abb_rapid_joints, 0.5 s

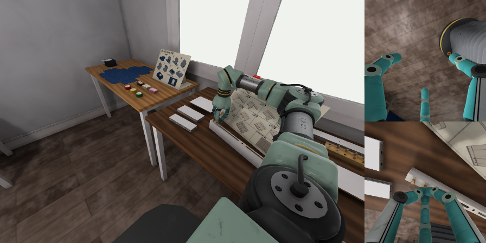R joints 88 86 -86 85 -127 112 -25, 376 -614 92, 0 0 -100, -98 21 0, 0, tips 0 -6 146, 5 3 147, -7 4 147. L joints 104 86 -80 121 -132 146 -101, 301 443 197, -7 -2 -100, 16 -99 0, 104, tips 0 60 147, 52 -30 147, -52 -30 146. Torso joints 274. Base. Head -44 38. Camera 84 -59 542, 57 -55 -62, -69 -72 0
T_ROB_R: MoveAbsJ [88.0,85.8,-86.0,84.8,-127.0,111.9,-25.5], vmax, fine, tool0;
T_ROB_R: g_MoveTo 0.0;
T_ROB_R: Set_thumb [0.0,-5.8,146.5];
T_ROB_R: Set_index [5.0,3.4,146.9];
T_ROB_R: Set_middle [-7.0,3.7,147.2];
T_ROB_L: MoveAbsJ [103.5,86.4,-80.4,121.1,-131.9,145.7,-101.1], vmax, fine, tool0;
T_ROB_L: g_MoveTo 104.3;
T_ROB_L: Set_thumb [0.0,60.4,146.5];
T_ROB_L: Set_index [52.0,-30.0,146.6];
T_ROB_L: Set_middle [-51.8,-30.2,146.4];
Set_torso [274.2];
Set_base [0.0,0.0,0.0];
Set_head [-43.9,38.0];

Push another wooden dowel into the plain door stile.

T_ROB_R: MoveAbsJ [84.8,85.3,-87.0,83.9,-124.0,106.3,-23.2], vmax, fine, tool0;
T_ROB_R: Set_thumb [0.0,0.6,143.1];
T_ROB_R: Set_index [-3.7,-2.2,142.0];
T_ROB_R: Set_middle [1.9,-1.1,142.3];
T_ROB_L: MoveAbsJ [103.5,86.0,-80.5,120.9,-132.0,145.8,-101.0], vmax, fine, tool0;
T_ROB_L: g_MoveTo 104.7;
T_ROB_L: Set_thumb [0.0,60.3,146.5];
T_ROB_L: Set_index [52.0,-29.9,146.0];
T_ROB_L: Set_middle [-51.4,-30.2,146.6];
Set_base [0.0,-0.1,0.0];
Set_head [-43.8,38.0];
